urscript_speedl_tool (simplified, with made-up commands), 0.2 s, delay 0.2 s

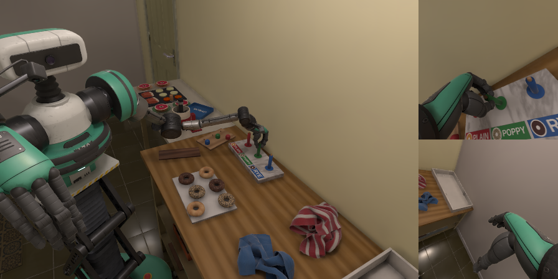R -233 304 268, 0 100 0, 85 0 -53, 96, tips 15 -12 123, 21 106 124, 4 106 125, -13 107 122, -28 104 102. L 251 748 1083, 0 100 2, -84 1 -54, 7, tips 16 -37 124, 24 -59 125, 6 -60 125, -10 -40 62, -21 -39 56. Base. Camera 841, 0 55 83, 100 0 0

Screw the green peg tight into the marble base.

right: speedl(in_tool([0.000, 0.000, 0.000, 0.00, 0.00, 0.00]), a=5)
right: rq_move(0)
right: set_thumb([0.000, 0.000, 0.000])
right: set_index([0.000, 0.000, 0.000])
right: set_middle([0.000, 0.000, 0.000])
right: set_ring([0.000, 0.000, 0.000])
right: set_little([0.000, 0.000, 0.000])
left: speedl(in_tool([-0.002, -0.001, 0.000, -0.02, 0.02, 1.92]), a=5)
left: rq_move(255)
left: set_thumb([0.000, 0.000, 0.000])
left: set_index([0.000, 0.000, 0.000])
left: set_middle([0.000, 0.000, 0.000])
left: set_ring([0.000, 0.000, -0.005])
left: set_little([-0.003, 0.004, -0.007])
set_base([0.000, 0.000, 0.00])
